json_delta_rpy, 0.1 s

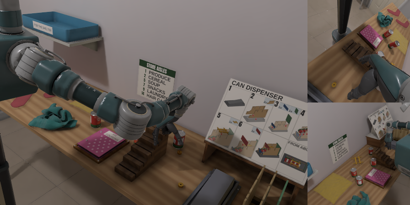R 496 -383 177, 6 -36 -93, -35 86 -36, 96, tips 15 -12 123, 24 106 124, 6 106 125, -10 40 66, -21 39 60. Base. Camera -227 -975 861, 63 62 -47, 73 -68 10

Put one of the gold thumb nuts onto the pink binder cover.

{"arm": {"position": {"x": 0.1, "y": -2.4, "z": 3.0}, "rotation": {"roll": 0.6, "pitch": 0.1, "yaw": -1.8}, "grip": 0.88, "thumb": {"thumb_x": 0.0, "thumb_y": 8.6, "thumb_z": 1.0}, "index": {"index_x": 0.0, "index_y": -7.5, "index_z": 0.5}, "middle": {"middle_x": 0.0, "middle_y": -5.6, "middle_z": 0.0}}}
